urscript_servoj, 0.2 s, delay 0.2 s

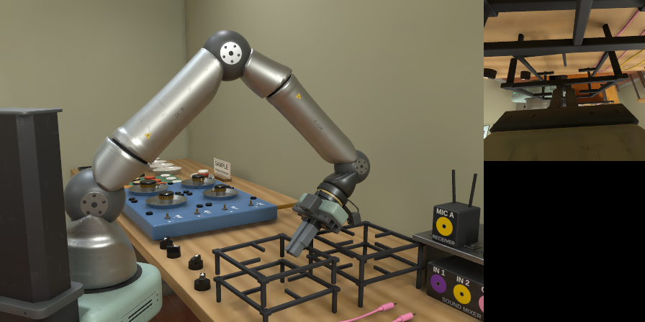R joints 52 39 -5 98 -11 86 -15, 222 -350 961, -58 42 -70, -58 -81 0, 5. Torso joints 535. Base. Camera -657 -598 1307, 91 38 -17, 38 -93 -1
servoj([0.8999, 0.6811, -0.0816, 1.7136, -0.2000, 1.5041, -0.2681])
rq_move(242)
set_torso([0.535])
set_base([0.000, 0.000, 0.0000])

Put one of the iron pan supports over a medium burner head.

servoj([0.7969, 0.6554, -0.0517, 1.6954, 0.0032, 1.5887, -0.0462])
rq_move(254)
set_base([0.000, 0.000, 0.0003])
